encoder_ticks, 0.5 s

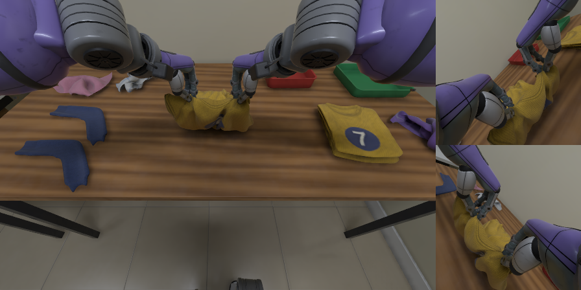R joints 139 45 -103 121 61 -56 61, 530 -57 184, 13 6 -99, 89 44 14, 0, tips 19 44 122, 22 58 127, 9 54 126, -13 48 122. L joints 134 49 -97 122 61 -59 57, 529 75 184, 13 -6 -99, -89 43 -14, 0, tips 19 -50 120, 23 -62 127, 5 -54 126, -13 -49 122. Torso joints 343. Base. Head 0 52. Camera 183 0 437, 62 0 -78, 0 -100 0
3628,2565,880,3420,2743,1411,2743,0,19,44,122,22,58,127,9,54,126,-13,48,122,3572,2606,947,3432,2740,1375,2700,0,19,-50,120,23,-62,127,5,-54,126,-13,-49,122,343,0,0,2048,2048,2636

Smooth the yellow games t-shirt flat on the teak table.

3629,2566,880,3422,2744,1410,2744,0,21,81,99,19,28,111,5,40,118,-13,48,122,3573,2607,948,3435,2741,1373,2701,0,21,-80,100,19,-29,112,5,-41,118,-13,-50,122,343,-12,0,2048,2047,2636
